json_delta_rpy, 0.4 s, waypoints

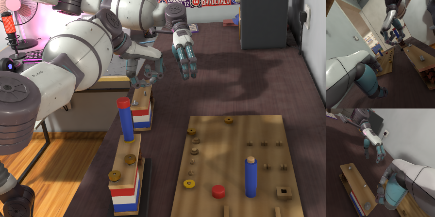R 602 48 140, 4 4 -100, 90 42 5, 4, tips 24 39 134, 27 72 136, 9 55 79. L 725 206 100, 8 -42 -90, -15 89 -43, 60, tips 21 -18 153, 30 -98 154, 6 -99 154. Base. Camera 666 -1069 634, -2 89 -46, 100 -2 -10

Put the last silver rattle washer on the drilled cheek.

{"right": {"position": {"x": -18.1, "y": 40.9, "z": -24.0}, "rotation": {"roll": -0.4, "pitch": -0.7, "yaw": -13.6}, "grip": 0.00, "thumb": {"thumb_x": 0.1, "thumb_y": 4.4, "thumb_z": -1.5}, "index": {"index_x": 0.5, "index_y": -3.9, "index_z": -2.3}, "middle": {"middle_x": 0.0, "middle_y": 0.0, "middle_z": -0.1}}, "left": {"position": {"x": 0.0, "y": 0.3, "z": -0.5}, "rotation": {"roll": -0.1, "pitch": 0.0, "yaw": 0.0}, "thumb": {"thumb_x": 0.0, "thumb_y": 0.2, "thumb_z": 0.0}, "index": {"index_x": -0.1, "index_y": -0.4, "index_z": 0.0}, "middle": {"middle_x": 0.0, "middle_y": 0.5, "middle_z": 0.0}}, "base": {"forward": 0.1, "left": 0.0, "turn_left": 0.0}}
